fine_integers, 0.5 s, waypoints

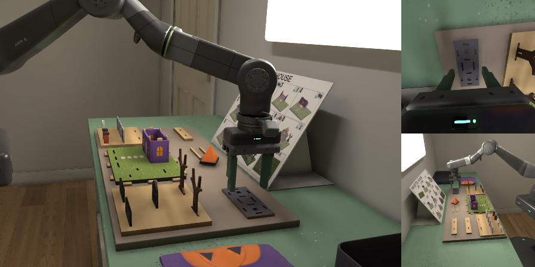R 612 -473 61, -1 0 -100, -99 17 1, 65. Base. Camera 165 -1072 366, 46 85 -26, 88 -47 4
61164,-47348,6079,20221,-24003,-70,6504,0,0,0

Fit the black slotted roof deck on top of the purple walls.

61168,-47425,2839,20222,-24008,-31,7364,0,3,0
